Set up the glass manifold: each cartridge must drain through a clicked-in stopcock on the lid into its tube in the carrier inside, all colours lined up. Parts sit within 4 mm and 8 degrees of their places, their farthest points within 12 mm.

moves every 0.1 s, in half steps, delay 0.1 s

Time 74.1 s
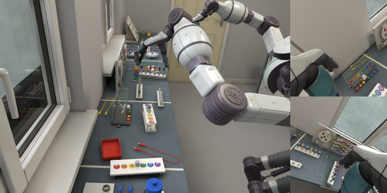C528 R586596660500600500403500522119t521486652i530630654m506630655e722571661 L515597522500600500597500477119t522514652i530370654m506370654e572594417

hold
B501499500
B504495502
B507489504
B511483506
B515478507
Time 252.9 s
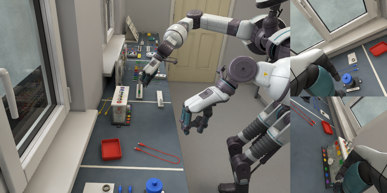C528 R507651574474596513438494422000t522545653i524571655m509555583e595568683 L548616410500600500596500527015t522466653i523417655m509446593e683568380

R412462445500502500500e449476426
R414464447e451476422
R416462447
R424466451
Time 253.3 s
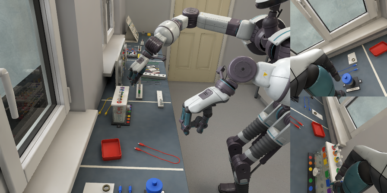C528 R488643562474596513438494422000t522545653i524571655m509555583e584563667 L548616410500600500596500527015t522466653i523417655m509446593e683569380

R432472459500502502500
R445486468
R457498476e480504457
R475510485e489504474
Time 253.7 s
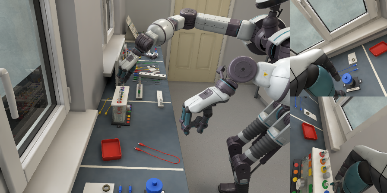C528 R475638554475596514437494423000t522545653i524571655m509555583e577563653 L548616410500600500596500527015t522466653i523417655m509446593e683569380

R492514494
R502514500
R502506502
R500500502500500502500
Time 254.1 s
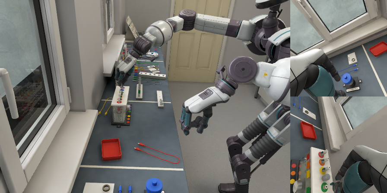C528 R473641553474596514437494423000t522545653i524571655m509555583e575564650 L548616410500600500596500527015t522466653i523417655m509446593e683569380

hold
hold
R500502500500496500500
R502506500500494500500
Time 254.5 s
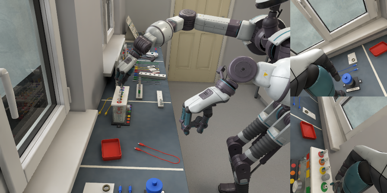C528 R472641553473595514437494423000t522545653i524571655m509555583e575564650 L548616410500600500596500527015t522466653i523417655m509446593e683569380

R502508502498492502500
R502508502498492502500
R500512502500494500500
R500514500
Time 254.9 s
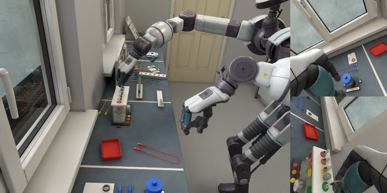C528 R473642553471595512442492419000t522545653i524571655m509555583e576566651 L548616410500600500596500527015t522466653i523417655m509446593e683569380

R500516498
R500514500
R500514500
R500512502
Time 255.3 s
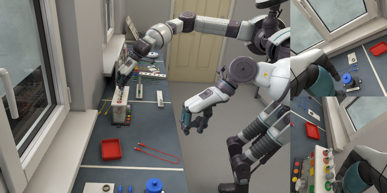C528 R473646553472595512442493419000t522545653i524571655m509555583e575568651 L548616410500600500596500527015t522466653i523417655m509446593e683569380

R500508500
R500504500
hold
hold
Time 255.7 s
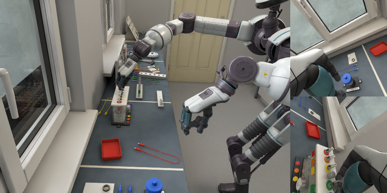C528 R473647553472595512442493419000t522545653i524571655m509555583e575569651 L548616410500600500596500527015t522466653i523417655m509446593e683569380

Rt500503499
Rt500501500i500499500
Rt500499500i500501500
hold
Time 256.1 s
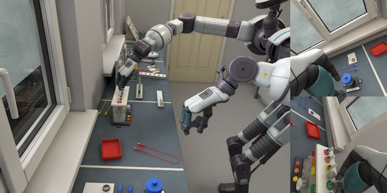C528 R473647553472595512442493419000t522544653i524572655m509555583e575569651 L548616410500600500596500527015t522466653i523417655m509446593e683569380

Rt500499500i500501500
Rt500499500i500501500
Rt500497500i499503500
hold
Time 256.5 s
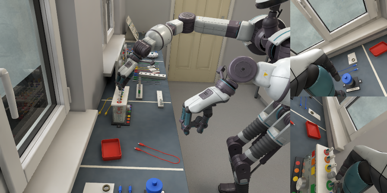C528 R473647553472595512442493419001t521543653i524573655m509555583e575569651 L548616410500600500596500527015t522466653i523417655m509446593e683569380

Rm500500503
Ri500501500m500499506
R500496500i500501500m500500506
R500482502m499500506
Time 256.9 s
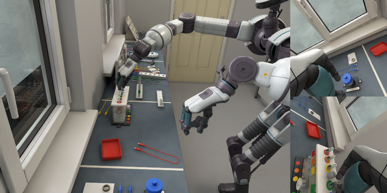C528 R473647553472595512442493419004t521540653i524576655m509554588e575569651 L548616410500600500596500527015t522466653i523417655m509446593e683569380

R502470504498500498500t500498500i500502500m499500503e504480506
R502474508492500490500t500496500i500503500m500500502
R503486514485498483500m500500501
R503500518481498479500m500500501
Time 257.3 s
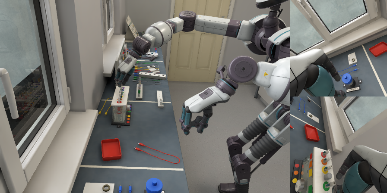C528 R473642554476597508442492419008t521538653i524578655m509554592e576566652 L548616410500600500596500527015t522466653i523417655m509446593e683568380

R501500518481500479500
R501502516483500481500
R502500512487500484500
R502500508492500490500
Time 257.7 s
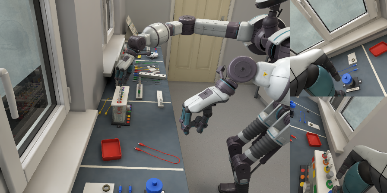C528 R474642557490599496441491420010t521537653i524579655m508554593e577574655 L548616410500600500596500527015t522466653i523417655m509446593e683569380

R502500506494500494500
R502502504496500496500
hold
hold
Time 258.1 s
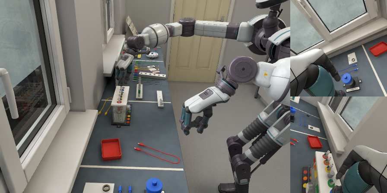C528 R475642558494599492441490420010t521537653i524579655m508554593e578577656 L548616410500600500596500527015t522466653i523417655m509446593e683569380

R500500498
hold
hold
R498510502
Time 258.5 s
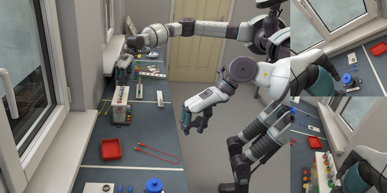C528 R475642558494599492441490420010t521537653i524579655m508554593e578577656 L548616410500600500596500527015t522466653i523417655m509446593e683569380

R498518502e498502498
R498524502
R500528502502500500500
R500538504i499501500
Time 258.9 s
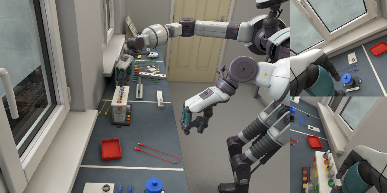C528 R475644558493599491441489420010t521537653i524579655m508554593e578577656 L549616410500600500596500527015t522466653i523417655m509446593e683569380

R500548504
R498556504
R498562504
Ri499502501
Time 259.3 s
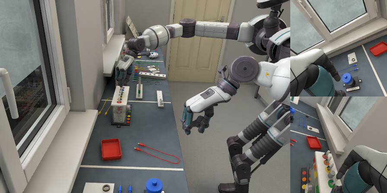C528 R475644558491599489441486421009t521537653i524577654m508554593e578579657 L549615410500600500596500527015t522466653i523417655m509446593e683569380

Ri499503502
Ri499503502
Ri499504502
R498558506
R498542504i499505502
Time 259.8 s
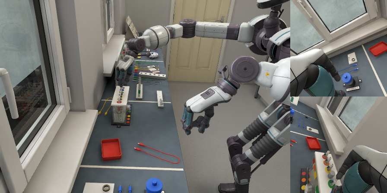C528 R475644558491599488441485421009t521537653i524577654m508554593e578580657 L549616410500600500596500527015t522466653i523417655m509446593e683569380

R498522504
R500494504i499505502e496470492
R506470504510500498500
R537464515510502504500
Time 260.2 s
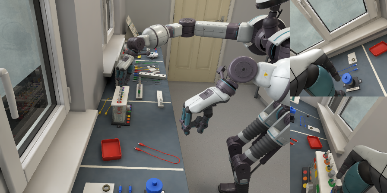C528 R475643559493599491441489420011t521537653i523582656m508554593e578578657 L548616410500600500596500527015t522466653i523417655m509446593e683569380

R573478527510504508500i500498499
R596512538510504508500i500497499e543460574
R598540538508502508500e543472568
R594560538508502508500
